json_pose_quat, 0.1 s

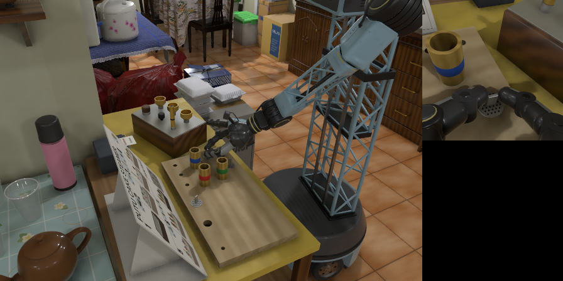R 580 205 856, 76 -27 -59, -28 -96 8, 11, tips 0 -18 176, 30 125 157, 0 16 179, -30 123 158. Camera 828 1239 1595, -20 -81 -55, -97 24 -1
{"arm": {"position": [0.580, 0.205, 0.856], "rotation": [0.100, 0.884, -0.110, 0.444], "gripper": 0.011, "thumb": [0.000, -0.018, 0.176], "index": [0.030, 0.125, 0.157], "middle": [0.000, 0.016, 0.179], "ring": [-0.030, 0.123, 0.158]}}

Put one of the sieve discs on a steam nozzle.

{"arm": {"gripper": 0.000, "thumb": [0.000, -0.014, 0.174], "index": [0.030, 0.123, 0.158], "middle": [0.000, 0.009, 0.176], "ring": [-0.030, 0.122, 0.158]}}
